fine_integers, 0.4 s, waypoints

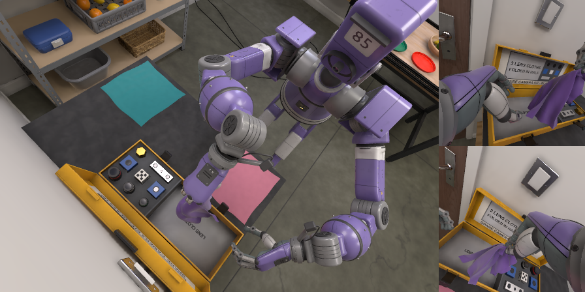R 659 -49 1090, 0 0 -100, 100 1 0, 0, tips 15 39 125, 22 50 126, 5 48 125, -13 47 121. L 639 117 983, 1 -79 -61, -100 -1 0, 45, tips 15 -16 124, 21 -77 125, 4 -76 125, -13 -77 121. Base. Camera 801 -24 1663, -44 -13 -89, -64 74 21
65903,-4925,109003,-22070,-22332,-29,0,1519,3887,12470,2160,4995,12556,480,4781,12505,-1276,4714,12120,63946,11709,98260,16866,-16661,8270,4524,1460,-1649,12420,2100,-7709,12533,388,-7637,12490,-1281,-7690,12133,0,0,0

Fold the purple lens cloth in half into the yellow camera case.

65638,-4800,112715,-22136,-22341,-81,0,1891,7302,10738,1864,2980,11594,488,3830,11955,-1273,4697,12111,63515,11248,99213,15768,-15461,9380,4531,1375,-1688,12378,2097,-7715,12531,385,-7643,12486,-1276,-7768,12165,24,45,0
